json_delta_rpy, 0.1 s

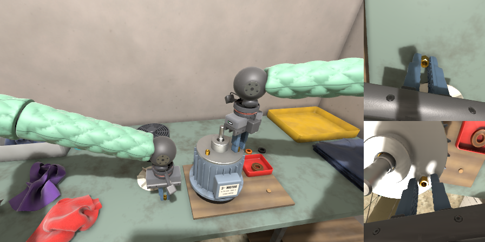R 505 -368 209, 0 0 -100, 20 -98 0, 21. L 555 -128 16, 0 0 -100, 23 97 0, 12. Camera 146 -37 568, 81 -31 -50, -36 -93 0

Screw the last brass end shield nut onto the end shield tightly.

{"right": {"position": {"x": -0.3, "y": 0.6, "z": -0.7}, "rotation": {"roll": -0.1, "pitch": -0.4, "yaw": 0.3}, "grip": 0.00}, "left": {"grip": 0.00}}
